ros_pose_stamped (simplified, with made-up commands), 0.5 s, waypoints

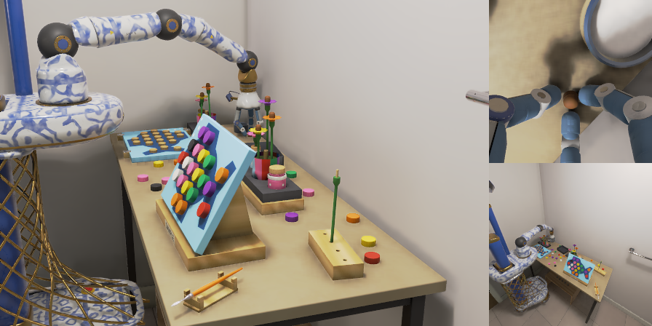R 681 166 19, 4 2 -100, 100 8 4, 20, tips 0 -18 147, 15 9 147, -15 9 147. Base. Camera 99 -1751 535, 27 92 -30, 96 -28 -1
pose: {position: {x: 0.6806, y: 0.1664, z: 0.0189}, orientation: {x: 0.678, y: 0.735, z: 0.019, w: 0.008}}
gripper: {position: 0.0200}
thumb: {thumb_x: 0.0000, thumb_y: -0.0185, thumb_z: 0.1471}
index: {index_x: 0.0154, index_y: 0.0086, index_z: 0.1469}
middle: {middle_x: -0.0153, middle_y: 0.0090, middle_z: 0.1466}
base: {forward: 0.0000, left: 0.0000, turn_left: 0.000}

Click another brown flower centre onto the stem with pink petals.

pose: {position: {x: 0.6815, y: 0.1660, z: 0.0123}, orientation: {x: 0.678, y: 0.735, z: 0.020, w: 0.009}}
gripper: {position: 0.0204}
thumb: {thumb_x: 0.0000, thumb_y: -0.0186, thumb_z: 0.1465}
index: {index_x: 0.0158, index_y: 0.0087, index_z: 0.1470}
middle: {middle_x: -0.0156, middle_y: 0.0093, middle_z: 0.1468}
